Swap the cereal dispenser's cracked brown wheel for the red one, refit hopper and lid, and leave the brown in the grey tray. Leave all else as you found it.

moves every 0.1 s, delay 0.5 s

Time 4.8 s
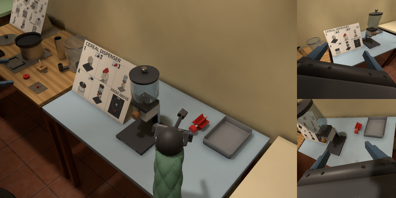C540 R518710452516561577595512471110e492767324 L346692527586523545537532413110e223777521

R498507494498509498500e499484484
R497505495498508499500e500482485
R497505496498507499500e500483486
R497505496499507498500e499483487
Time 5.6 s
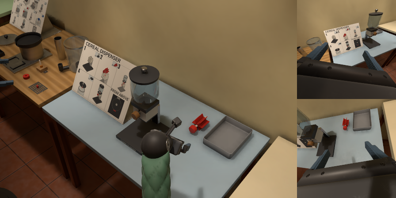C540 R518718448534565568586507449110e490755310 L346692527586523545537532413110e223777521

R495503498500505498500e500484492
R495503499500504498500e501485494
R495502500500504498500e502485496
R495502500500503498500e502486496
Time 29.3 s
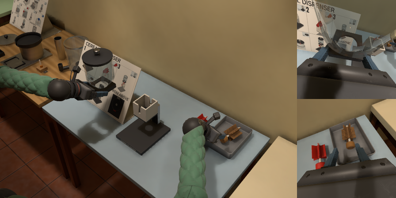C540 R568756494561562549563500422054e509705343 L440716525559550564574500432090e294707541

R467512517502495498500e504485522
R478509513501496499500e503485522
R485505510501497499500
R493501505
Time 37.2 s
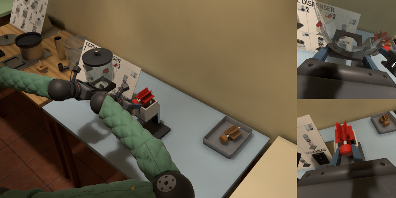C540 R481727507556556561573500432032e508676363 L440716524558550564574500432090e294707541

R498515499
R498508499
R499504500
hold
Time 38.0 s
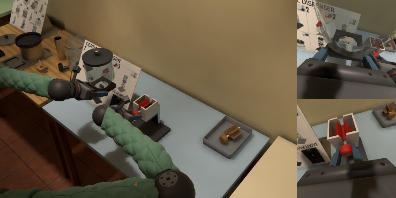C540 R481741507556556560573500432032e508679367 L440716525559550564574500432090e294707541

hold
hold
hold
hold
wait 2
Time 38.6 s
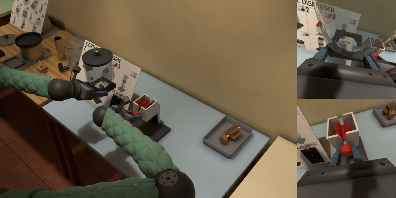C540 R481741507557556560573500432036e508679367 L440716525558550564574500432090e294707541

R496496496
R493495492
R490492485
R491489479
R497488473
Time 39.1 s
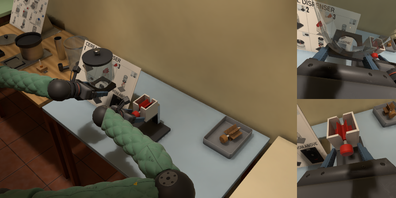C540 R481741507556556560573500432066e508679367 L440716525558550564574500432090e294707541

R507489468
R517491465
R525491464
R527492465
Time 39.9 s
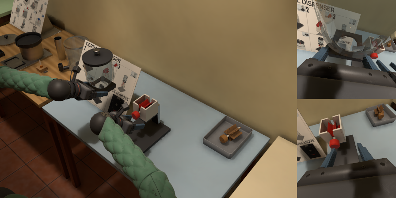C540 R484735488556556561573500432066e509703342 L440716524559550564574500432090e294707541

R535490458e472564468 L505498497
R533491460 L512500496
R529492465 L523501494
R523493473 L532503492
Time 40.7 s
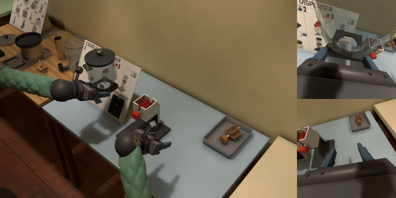C540 R510730458556556561574500432066e491756313 L445717523558550564574500432090e299708539

Re502497499 L542504489500500499500
R498498499500499500500 L537505491
R499495500 L531502492501500499500
L526505493
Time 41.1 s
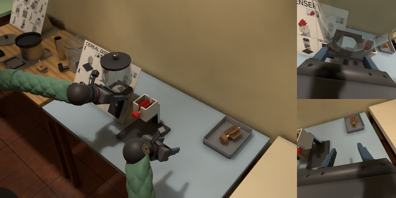C540 R515729452556556561573500432066e488761310 L463720519558551564574500433090e316708533

L521504494
L515502495
L509501497
L504499498
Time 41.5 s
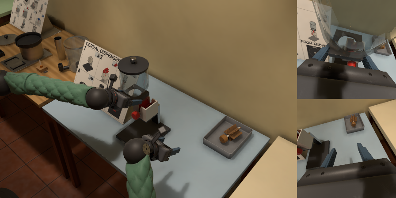C540 R515729452556556561574500433066e488760310 L480723516558551564574500433090e330708526

L501498498
hold
hold
hold
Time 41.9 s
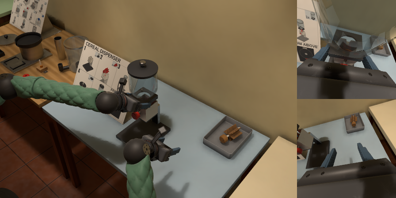C540 R515729452556556561574500433066e488760310 L487726514558551564574500433090e337709522

hold
hold
R498498499
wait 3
R499499500
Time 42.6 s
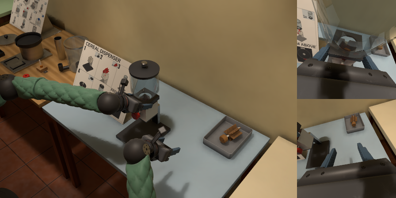C540 R515729452556556561574500433066e488760310 L488726514558551564574500433090e337709522

L498499500
L498501500
L498502500
L499503499
L499503499
L499503499
L498502499
L498503499
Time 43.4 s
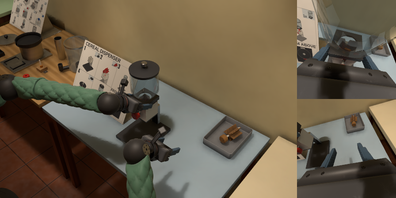C540 R515729452556556561574500433066e488760310 L488727514558551564574500433090e337710522

L498503499
L499503499
L499502499
L498502499
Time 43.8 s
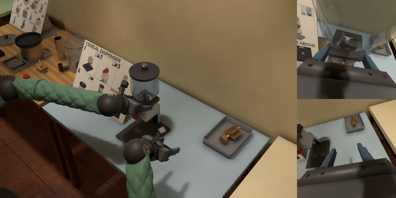C540 R515729452556556561574500433066e488760310 L488729514558551564574500433090e337711522

L498502499
L498501500
hold
hold
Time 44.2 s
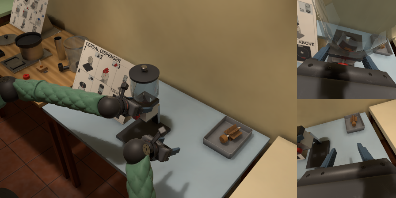C540 R515729452556556561574500433066e488760310 L488731514558550564574500433090e337713522

L499498499
hold
hold
hold
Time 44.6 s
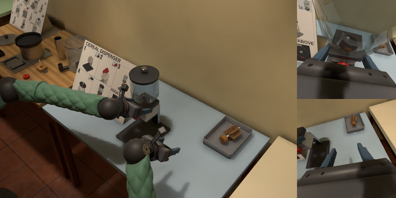C540 R515729452556556561574500433066e488760310 L488733514558550564574500433090e337713522

L499498499500500500520
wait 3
L498498500
L496498498
L494497495
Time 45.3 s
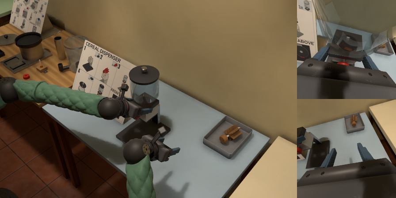C540 R515729452556556561574500433066e488760310 L488733514558551564574500433110e337713522

L489495490
L484491484
L479486477
R498497499 L476482473
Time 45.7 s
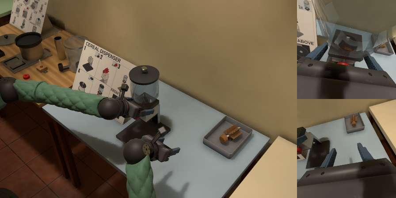C540 R515729452556556561574500433066e488760310 L487733514558550564574500433110e337713522

L474479472
L472475471
L473474471
L476476474
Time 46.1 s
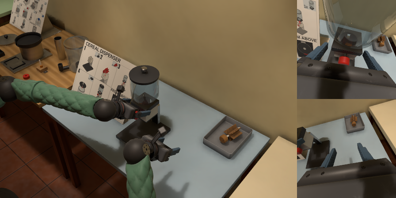C540 R515729452556556561574500433066e488760310 L480729506558550564574500433110e334712524

L481481480
L487486486
L493493493e503495498
hold
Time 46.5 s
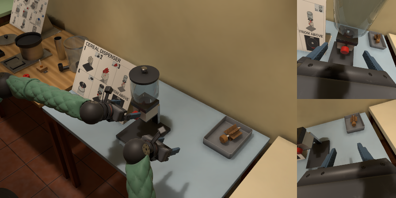C540 R515729452556556561574500433066e488760310 L471721496558550564574500432110e331708525

hold
hold
hold
hold
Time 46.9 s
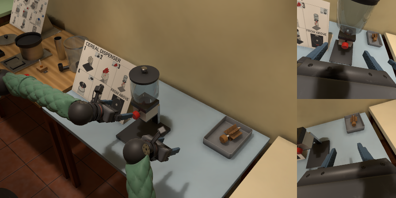C540 R515729452556556561574500433066e488760310 L466716490558550564574500433110e330705526

hold
hold
hold
hold
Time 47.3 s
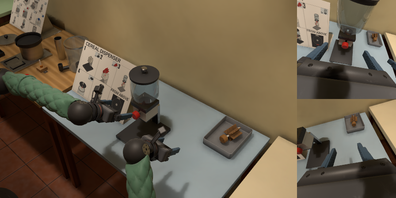C540 R515729452556556561574500433066e488760310 L465716491558550564574500433110e330704526

hold
hold
hold
hold
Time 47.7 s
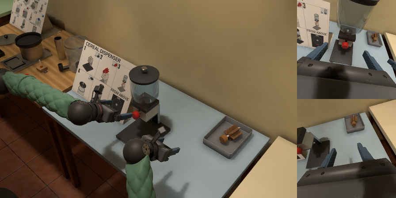C540 R515729452556556561574500433066e488760310 L465716490558550564574500433110e330704526

done
